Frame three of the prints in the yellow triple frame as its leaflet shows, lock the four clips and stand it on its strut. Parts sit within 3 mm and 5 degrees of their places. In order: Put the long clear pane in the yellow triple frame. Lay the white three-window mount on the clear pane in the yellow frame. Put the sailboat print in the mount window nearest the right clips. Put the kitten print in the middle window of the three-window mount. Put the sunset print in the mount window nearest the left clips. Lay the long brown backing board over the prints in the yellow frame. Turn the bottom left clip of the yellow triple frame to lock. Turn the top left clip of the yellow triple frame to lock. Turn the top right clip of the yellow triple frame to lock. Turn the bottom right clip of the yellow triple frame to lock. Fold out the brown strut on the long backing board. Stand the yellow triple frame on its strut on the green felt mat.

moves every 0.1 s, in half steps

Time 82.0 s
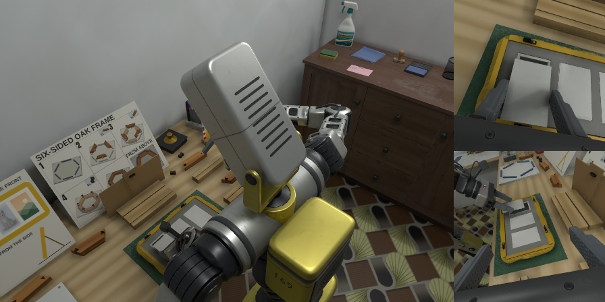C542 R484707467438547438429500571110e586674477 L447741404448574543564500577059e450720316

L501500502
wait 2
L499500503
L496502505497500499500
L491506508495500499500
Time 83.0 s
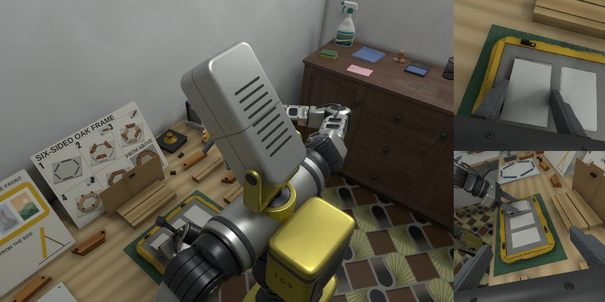C542 R484707467438547437429500571110e586674477 L443743407451579537564504576059e449720320

L495506508499500498500
L496504505503502498500
L497504502506502499500
L499504498506500499500
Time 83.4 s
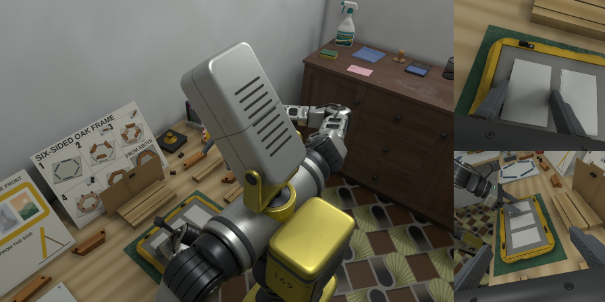C542 R484707467438547437429500571110e586674477 L443744408452578540565501576059e448720320

L499502498506500499514
L500502500503500498513
hold
L500494500
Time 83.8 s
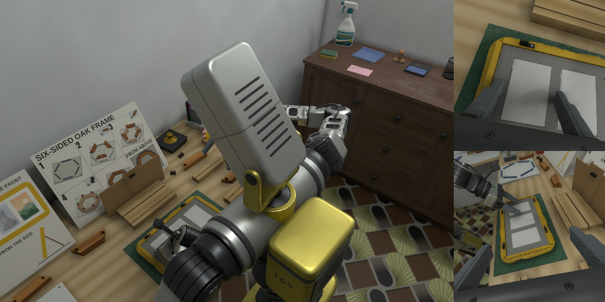C542 R484707467438547437429500571110e586674477 L443745408453578542565499576072e448720318

L500486500500498500466
L497474507505492497500
L490464515511482491500
L482462529522468482500
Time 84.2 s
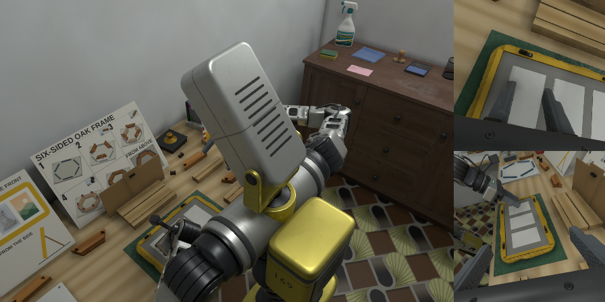C542 R484707467438547437429500571110e586674477 L442739410452578542560494580038e449720321

L476464542531452474500
L471468550537440469500e549522559
L469468553542436465500
L467470554543434467500
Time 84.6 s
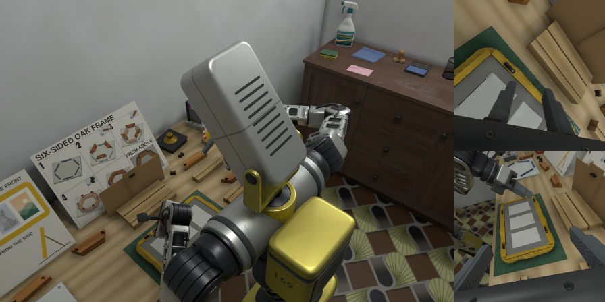C542 R484707467438547437429500571110e586673477 L435731421453577543511457590038e458724333

L467470554543434467500
L468470556544434464500
L467470554544434464500
L469474553542434465500e522486568
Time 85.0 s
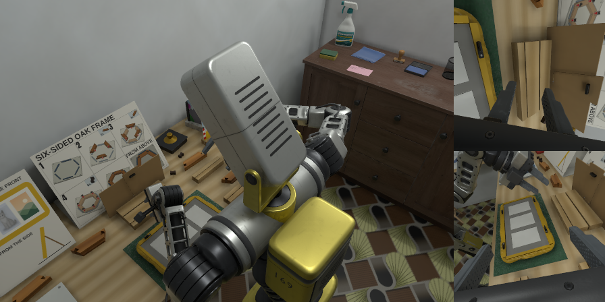C542 R484707467438547437429500571110e586674477 L429726432452576544462437568038e468724350

L471482550542434465500e495482554
L470486548544434464500e483482542
L472492547546436463500e483484538
L474496546546436463500e488484535
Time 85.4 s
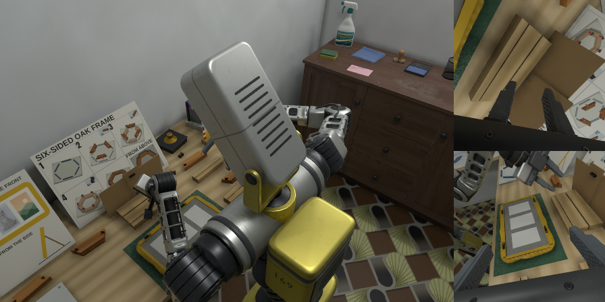C542 R484707467438547437429500571110e586674477 L423723443451575544422439518038e466720360

L476498545544436464500e494482536
L476496545544436464500e494478536
L473496544546436463500e490478534
L473496541544438464500e483478531
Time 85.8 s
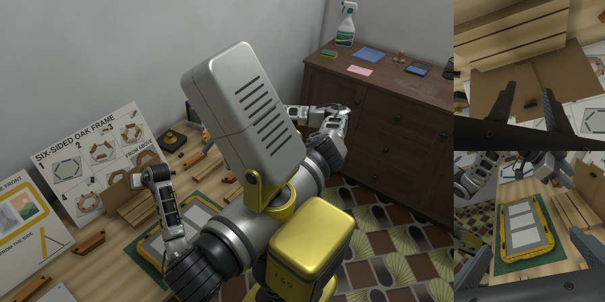C542 R484707467438547437429500571110e586673477 L416722454450574545416471455038e464716368

L478498541541440467500e473478525
L482498532532452472500e475480520
L486498523524468481500e484486512
L494498513514482489500e492492507
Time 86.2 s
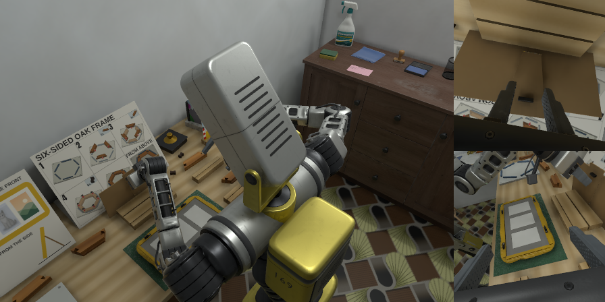C542 R484707467438547437429500571110e586674477 L413722461450574545432498427038e460712373

L498500504
hold
L500500500500500500500
hold
L500500500
L498500501
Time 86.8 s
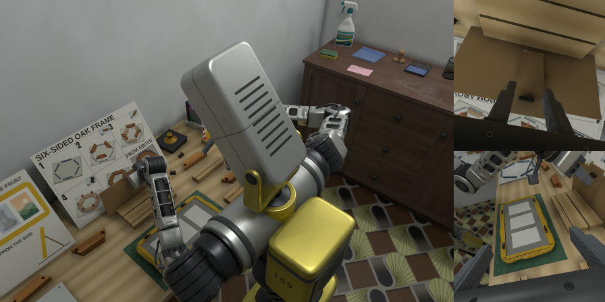C542 R484707467438547437429500571110e586674477 L413722461450574545433500426038e460711373

L495500503
L492500507
L488498512
L489498513
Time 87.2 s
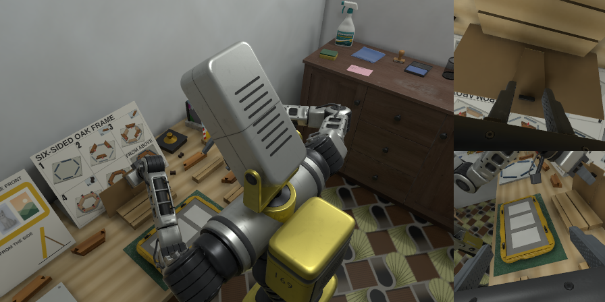C542 R484707467438547437429500571110e586674477 L411721462450574545433500426038e459710374

L492500510500500500462
hold
hold
hold
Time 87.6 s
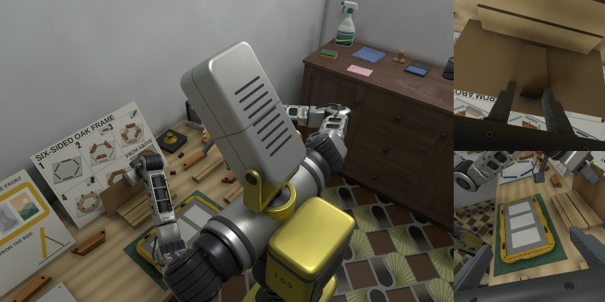C542 R484707467438547437429500571110e586674477 L410721464450574545433500426038e458709375

hold
hold
hold
L498492501
L498482501
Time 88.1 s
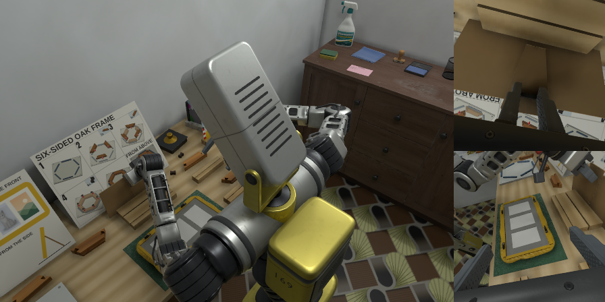C542 R484707467438547437429500571110e586674477 L410721463450574545433500426023e458709375

L502464499
L505446497498502501500
L514436485496506505500
L528432469492512507500
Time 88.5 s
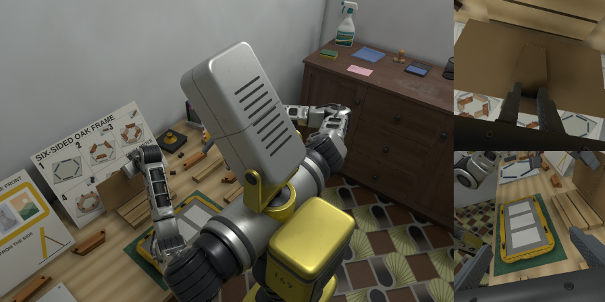C542 R484707467438547437429500571110e586674477 L411712463450574545432499427023e457707378

L542440457487520510500
L551450449481526516500
L550466451475536520500
L544480460468546524500
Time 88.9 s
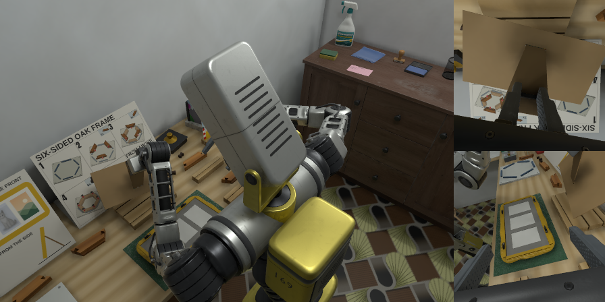C542 R484707467438547437429500571110e586674477 L421700452451574546420481444023e455708375

L536492467464552526500
L534500471461556528500
L533504473458560527500
L533504473458560527500
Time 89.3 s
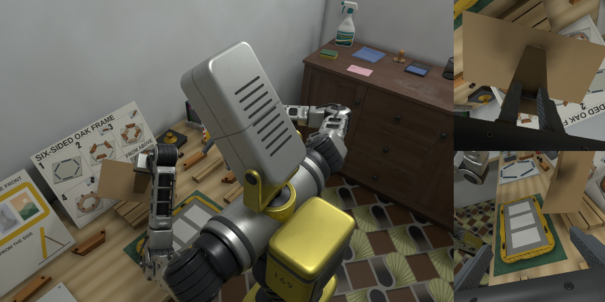C542 R484707467438547437429500571110e586674477 L429699445454577544412454489023e448708371

L533502473461560528500e458484483
L532500476461560528500e424458478
L531502474461558528500e404434476
L531508470463558527500e414428477
